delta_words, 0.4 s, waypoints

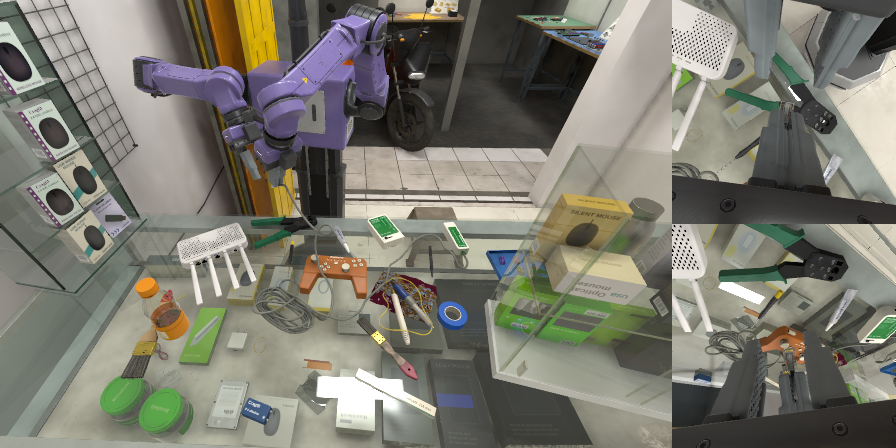R -189 422 670, 35 87 -36, 72 0 69, 34. L -150 419 630, -22 95 23, 73 1 68, 4. Base. Camera 1608, 0 67 74, 100 1 0

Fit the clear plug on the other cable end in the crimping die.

R left 37 down 19 away 22 tipaway 5 ccw 25 L right 11 down 16 away 12 tipnear 14 cw 5 tipright 5 close 3 B500500501
